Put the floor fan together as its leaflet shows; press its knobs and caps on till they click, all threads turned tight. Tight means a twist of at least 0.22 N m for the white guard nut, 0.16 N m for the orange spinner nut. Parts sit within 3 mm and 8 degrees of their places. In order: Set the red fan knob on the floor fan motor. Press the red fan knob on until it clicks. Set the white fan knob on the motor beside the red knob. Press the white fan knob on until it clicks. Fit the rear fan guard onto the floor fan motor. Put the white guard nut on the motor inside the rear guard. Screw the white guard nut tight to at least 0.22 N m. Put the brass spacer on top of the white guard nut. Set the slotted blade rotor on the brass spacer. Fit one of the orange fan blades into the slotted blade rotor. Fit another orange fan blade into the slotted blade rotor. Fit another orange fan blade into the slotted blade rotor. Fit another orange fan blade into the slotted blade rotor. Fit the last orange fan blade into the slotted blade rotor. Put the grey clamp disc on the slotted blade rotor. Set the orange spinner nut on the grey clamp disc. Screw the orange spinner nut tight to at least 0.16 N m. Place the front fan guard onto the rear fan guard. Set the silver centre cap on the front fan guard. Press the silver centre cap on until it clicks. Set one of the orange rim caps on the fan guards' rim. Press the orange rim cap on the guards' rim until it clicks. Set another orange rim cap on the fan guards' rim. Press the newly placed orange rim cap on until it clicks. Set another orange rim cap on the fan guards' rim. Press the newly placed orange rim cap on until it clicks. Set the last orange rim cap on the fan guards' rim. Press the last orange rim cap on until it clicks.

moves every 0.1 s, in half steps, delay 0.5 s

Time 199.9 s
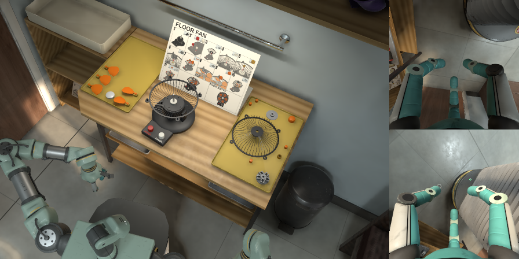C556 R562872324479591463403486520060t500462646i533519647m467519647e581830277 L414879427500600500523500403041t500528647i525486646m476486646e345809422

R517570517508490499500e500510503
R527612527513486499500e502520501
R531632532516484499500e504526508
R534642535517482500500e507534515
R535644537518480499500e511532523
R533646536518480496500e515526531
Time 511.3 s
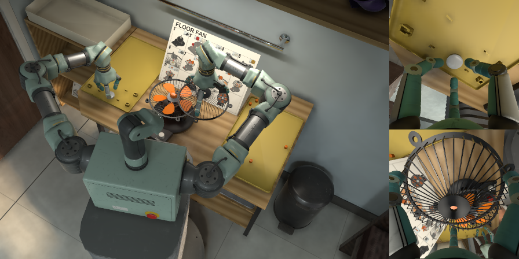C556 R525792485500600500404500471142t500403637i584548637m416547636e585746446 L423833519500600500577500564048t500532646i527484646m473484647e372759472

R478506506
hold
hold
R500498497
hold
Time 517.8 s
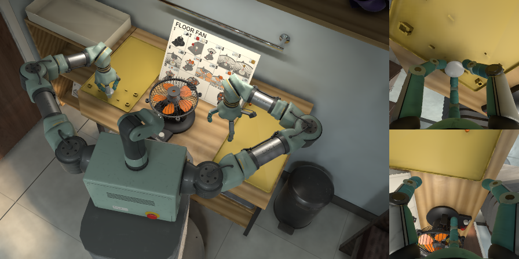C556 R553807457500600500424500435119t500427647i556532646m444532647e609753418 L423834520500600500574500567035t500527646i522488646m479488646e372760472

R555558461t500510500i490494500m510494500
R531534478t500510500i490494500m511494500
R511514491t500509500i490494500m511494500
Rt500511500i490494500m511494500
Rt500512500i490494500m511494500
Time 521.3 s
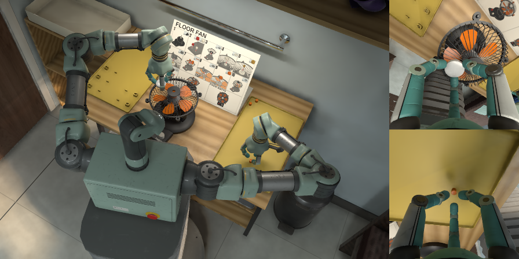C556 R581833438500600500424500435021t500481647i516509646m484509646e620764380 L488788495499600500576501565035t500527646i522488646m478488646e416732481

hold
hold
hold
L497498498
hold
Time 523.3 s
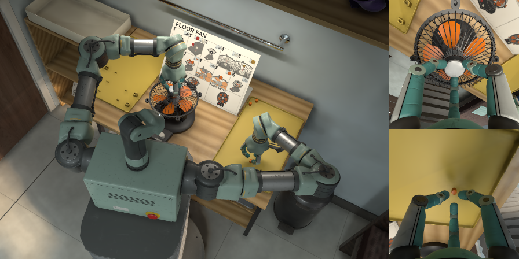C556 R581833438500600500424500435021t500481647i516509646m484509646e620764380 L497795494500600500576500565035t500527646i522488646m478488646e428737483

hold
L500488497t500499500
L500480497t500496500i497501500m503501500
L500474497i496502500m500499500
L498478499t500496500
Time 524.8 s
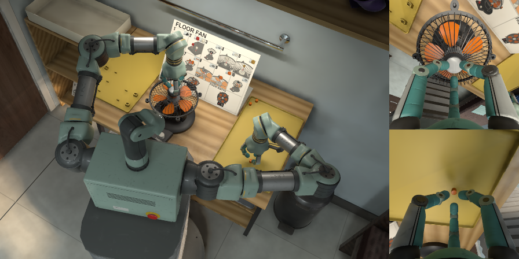C556 R581833438500600500424500435021t500481647i516509646m484509646e620764380 L498792494500600500576500565028t500520646i516491646m477486647e428734482

L497510498t500496500i496503500
L497520498t500496500i496502500
L497526498t500496500i495502500
L498532499t500496500i496502500
L500532497t500496500i496502500
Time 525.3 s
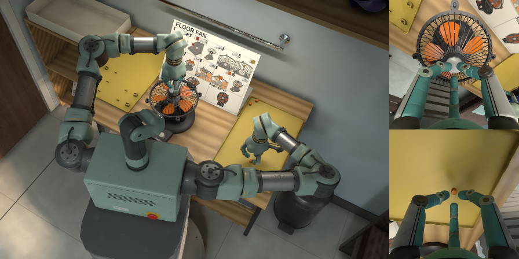C556 R581833438500600500424500435021t500481647i516509646m484509646e620764380 L498792494500600500576500565020t500514646i511494647m477486647e428734482

Lt500496501
L496532495496502502500
Lt500499499i499503499m504502499
Lt500494496i492508494m511506496
R497500500 L495526494t500489494i486511490m516510493
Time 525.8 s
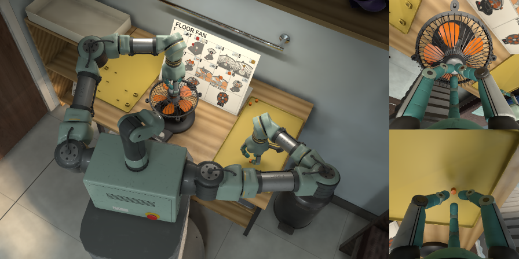C556 R581832438500600500424500435021t500481647i516509646m484509646e620764380 L498793495501600501576499566012t500508646i505496646m477486647e428735482

R499512502 L495490494t500490495i487510492m512508494
R499528502 L485456497t500491496i489510493m506504497
R499534502 L445450514t500499498i497505496m499499500
R498528499 L400462536t500512501i511497500m492494504
R497518498 L362498550t500521501i521492501m488492505
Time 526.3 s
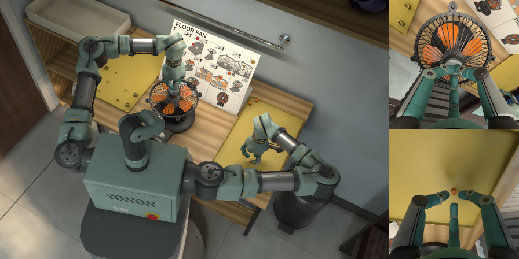C556 R581833438500600500424500435021t500481647i516509646m484509646e620764380 L498793495501600502576498565005t500506645i503495645m483490644e428736483

R496510499 L350518557500498500500t500519501i521491502m489493504
L349530558t500512501m493496502
Rt500504500i497499501m503499501 L352532558
Rt500505500i496498501m503498501 L352530558
R500498497500502500500t500505500i496498500m504498500 L352530558
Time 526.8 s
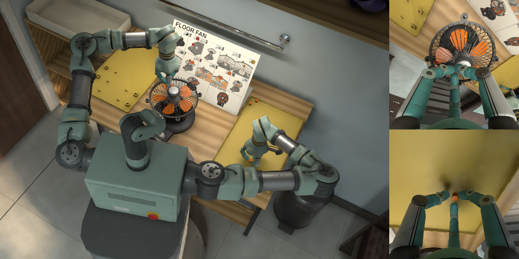C556 R581839439500600500424500435021t500481647i516509646m484509646e619766381 L488787498500600500576500565009t500512645i506494644m485492643e422731481

Rt500505500i495497500m505497500 L350530557
Rt500505500i495497500m505497500 L354530555
Rt500503500i497498500m503498500 L374524547
Rt500503498i495497497m505497497 L404518537
Rt500506496i491495494m509495494 L445510522
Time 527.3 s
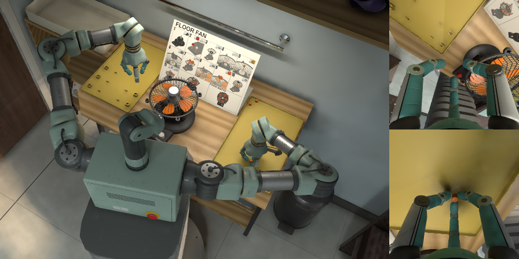C556 R581840439500600500424500435015t500485647i514508647m486508647e619766381 L455794512500600500576500566039t500528647i524486646m476486646e395735478

R496494499t500509495i488493492m512493492
R482470504m511494493 L496498499
R462442512
R427424526i489494494
R395422535e486480611
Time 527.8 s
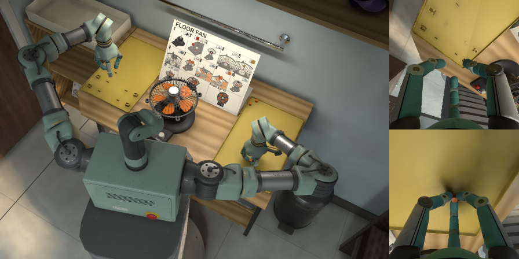C556 R581840439500600500424500436009t500488647i511506648m488506647e619766381 L427800522500600500576500566040t500528647i524486646m476486646e378739473

R374426544
R368426545
R367426547
R368426545
R369428544
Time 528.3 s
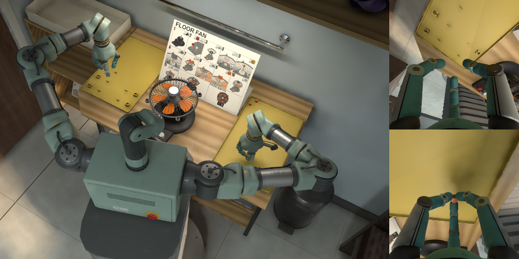C556 R573831441500600500424500436008t500488646i511506647m489506646e619765386 L426800523500600500576500566040t500528647i524486646m476486646e377740472

R371428545
R371428545
R370428546
R368432545
R371442545
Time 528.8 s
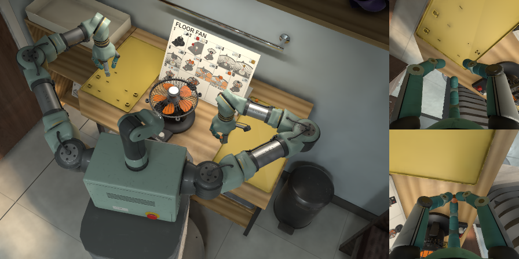C556 R545815452501600500424500436008t500488646i511506647m489506646e609759418 L426800523500600500576500566040t500528647i524486646m476486646e377740472

R395466535m511497495
R425490525
R458506514
R477506508t500507496i488492493m509498496
hold
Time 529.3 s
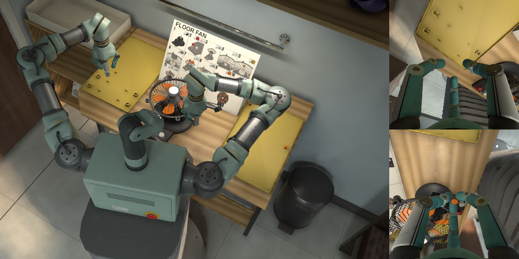C556 R516800462500600500424500436008t500489646i511506647m489505646e586750446 L426800523500600500576500566040t500528647i524486646m476486646e377740472

R497500498
hold
Rm510499496
hold
hold
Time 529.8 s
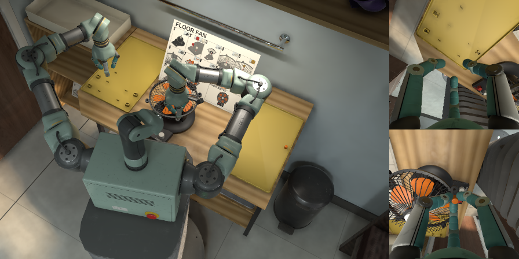C556 R502798467500600500423500436007t500489646i511507647m490505646e570748456 L426800523500600500575500566040t500528647i524486646m476486646e377740472

hold
Rt500506497i488497493m510492493
R505498496 L504496498
Ri488498494m510490494
Ri488499494m510491494
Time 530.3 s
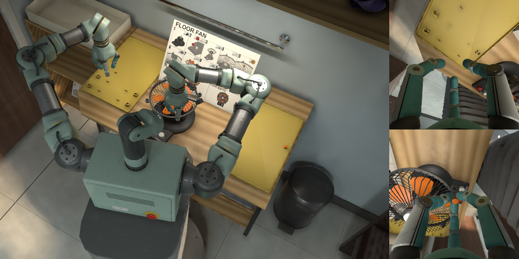C556 R501798467500600500424500436008t500490645i512505647m490508647e570748456 L426800523500600500576500566040t500528647i524486646m476486646e377740472

hold
hold
hold
hold
Ri490498495
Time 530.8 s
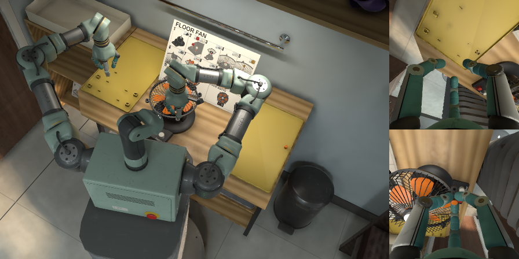C556 R502798467500600500424500436007t500490645i510504645m489508647e570748456 L426800523500600500576500566040t500528647i524486646m476486646e377740472

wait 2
R508508496
R512518494500498500500t500505498i489499496m512492493
R512522494
R507518498
R503514500
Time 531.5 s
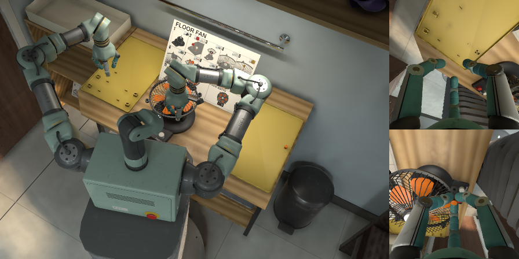C556 R502798467500600500424500436007t500490645i509505645m488508647e570748456 L426800523500600500576500566040t500528647i524486646m476486646e377740472

R501514498
R500510497
hold
R501500498
hold
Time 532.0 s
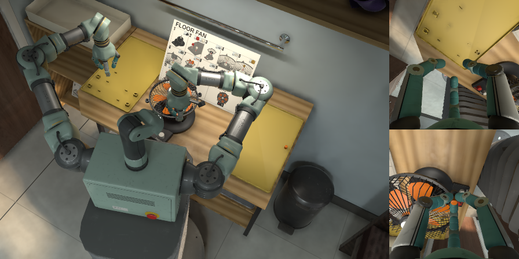C556 R504802467500600500424500435008t500489646i509506646m487507647e572750455 L426800523500600500576500566040t500528647i524486646m476486646e377740472

Rm512491492
Rt500504498i492499496m509493494
Rt500501500i497500499m503498499
R502498497t500499500i501500500m499500500
Rt500498500i502501500m498501500
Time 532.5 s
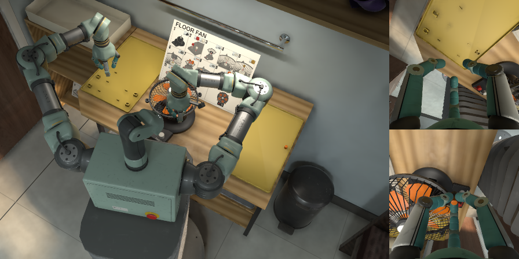C556 R504804467500600500424500435008t500490646i509506646m488507647e572752456 L426800523500600500576500566040t500528647i524486646m476486646e377740472

Rt500496500i503502500m497501500
Rt500496500m497501500
Ri502502500m496501500
Rm496501500
R500498497
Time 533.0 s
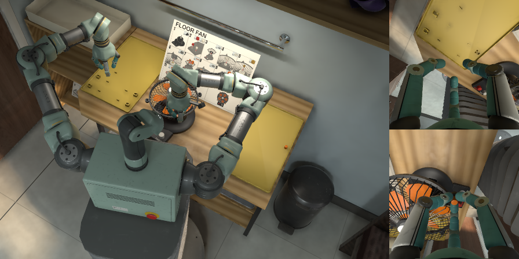C556 R504804467500600500424500435010t500489646i510506647m487508647e572752455 L426800523500600500576500566040t500528647i524486646m476486646e377740472

R498498496
R495494496m498500501
R496486495
R498476496t500503501i497497500m503497500
R498478499t500504500i496497500m506497499
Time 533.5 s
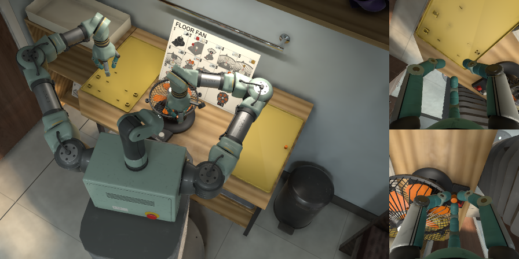C556 R504804466500600500424500435017t500484646i513508646m484510647e572752455 L426800523500600500576500566040t500528647i524486646m476486646e377740472

R499484502t500504500i496497500m506497499
R500494503t500505500i496497500m506497499
Rt500504500i496497500m505497500
R503500500t500505500i495497500m504497500
R501504498t500505500i495498500m504497500
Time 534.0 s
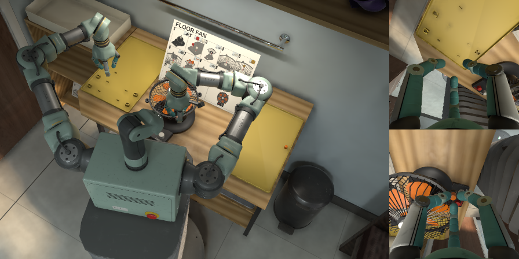C556 R503802466500600500424500435016t500486647i512507647m483509647e572751456 L426800523500600500576500566040t500528647i524486646m476486646e377740472

R500512497m505497500
R500520497i497498499m505497500
R501526496t500505497i493495496m505497497
R501534498t500508496i489493494m509495494
R503534500t500511494i486491491m512493491
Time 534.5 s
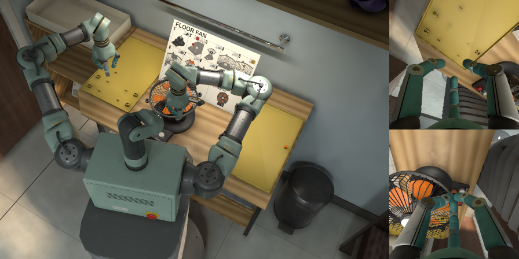C556 R503801467500600500424500435001t500492647i507504647m491505647e571749456 L426800523500600500576500566040t500528647i524486646m476486646e377740472

hold
Rt500510495
Ri486491492
hold
R501532498
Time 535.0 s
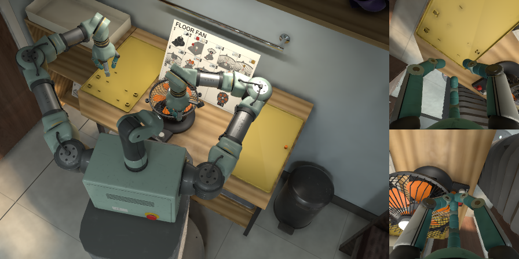C556 R503802466500600501424500435000t500493647i506504647m493504647e571751456 L426800523500600500576500566040t500528647i524486646m476486646e377740472

R501518498
R501482498
R514452498t500508496i487492493m511494494
R544434495500502500500t500501498i496496496m504498496
R583446488502504501500t500490500i507503499m494504500
R619486483502506501500t500486500i513506499m489506500
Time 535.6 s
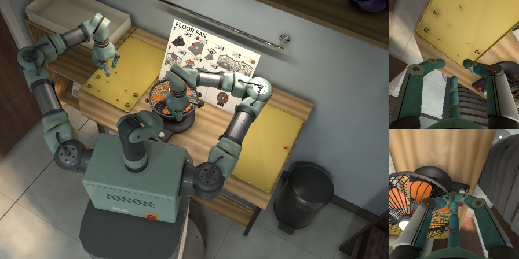C556 R503802467500600501424500435000t500494646i506505647m493504647e571751456 L426800523500600500576500566040t500528647i524486646m476486646e378740472

R641524484500506500500m490506501
R649544485500508500500t500493500
R649550485
R649548485500508500500t500499500
R648548484501506498500
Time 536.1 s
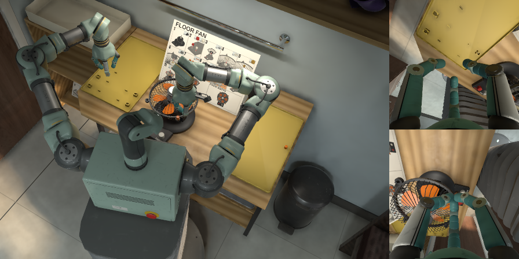C556 R511794466500600500423500436004t500489646i508505646m491505646e576745452 L426800523500600500575500566040t500528647i524486646m476486646e377740472

R648546484501508498500
R647548485501506498500
R648548487498506499500
R648548487498506499500
R648548487501508498500
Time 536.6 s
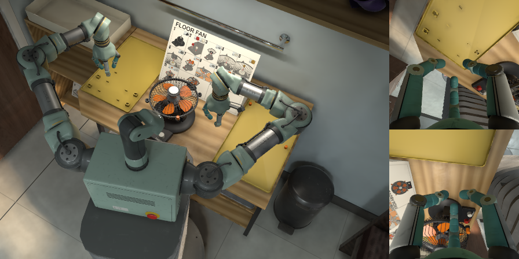C556 R544803464499600500420499440025t500479646i518510646m482510647e602751429 L426800523500600500576500566040t500528647i524486646m476486646e377740472

R647548485501508498500
R647546485501508498500
R645548487
R641548486501506498500e507510463
R625548487501506498500e504508478
